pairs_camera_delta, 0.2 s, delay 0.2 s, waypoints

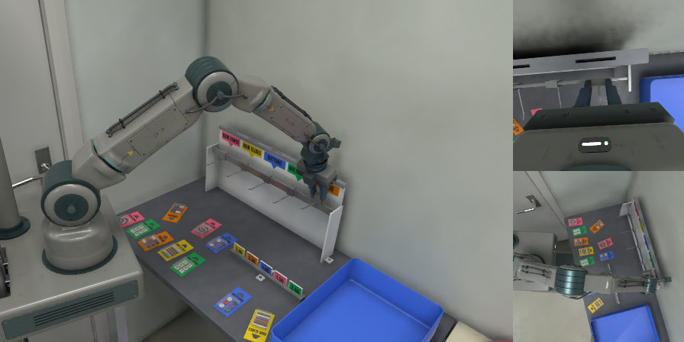R 188 69 1292, 15 71 69, 74 38 -56, 25. Base. Camera 906, 8 -86 -50

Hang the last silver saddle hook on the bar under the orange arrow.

position x=-1 y=+9 z=+5 grip=-25 | base forward=+0 left=+0 turn_left=+0.0
